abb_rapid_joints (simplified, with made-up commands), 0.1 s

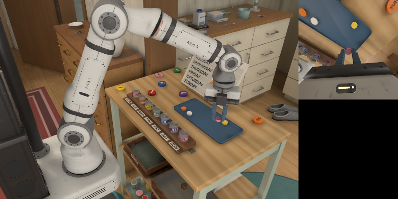R joints 29 17 100 0 62 -69, 501 -241 85, 1 -1 -100, 66 -75 1, 22. Torso joints 319. Base. Camera -87 -713 627, 45 71 -54, 84 -54 -2
MoveAbsJ [28.6,17.3,100.2,-0.2,62.0,-69.5], v10, fine, tool0;
g_MoveTo 22.0;
Set_torso [318.6];
Set_base [0.0,0.0,0.0];

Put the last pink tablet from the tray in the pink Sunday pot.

MoveAbsJ [30.4,10.1,107.5,-0.1,62.5,-61.8], v300, fine, tool0;
g_MoveTo 18.2;
Set_base [0.1,0.0,0.0];
